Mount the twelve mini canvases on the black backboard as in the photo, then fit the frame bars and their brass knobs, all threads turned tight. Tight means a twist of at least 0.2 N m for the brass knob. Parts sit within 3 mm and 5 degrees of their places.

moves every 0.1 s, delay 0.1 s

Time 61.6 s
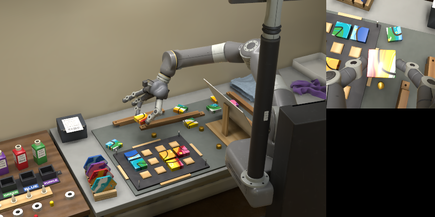C532 R478801725453581466440499580053t500463676i530624657m500539679r470625657e590715698

R523502494499465499500
R523503494499465499500
R522505494499466499500
R522507494499466499500
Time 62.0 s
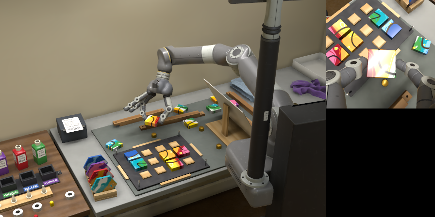C532 R490802722480581445405499533053t500463676i530624657m500539679r470625657e577720697

R522508493499466499500
R524512492500466499500
R528519490500465499500e482505493
R528524490499470499500e494506497
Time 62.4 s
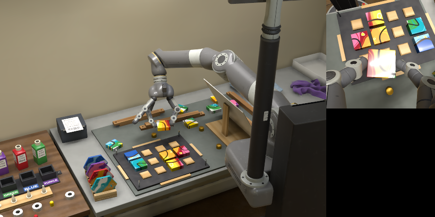C532 R501806719510581443402499481053t500463676i530624657m500539679r470625657e564724692

R524528492500480499500
R517526495500490499500
R509520498500496499500
R503514499
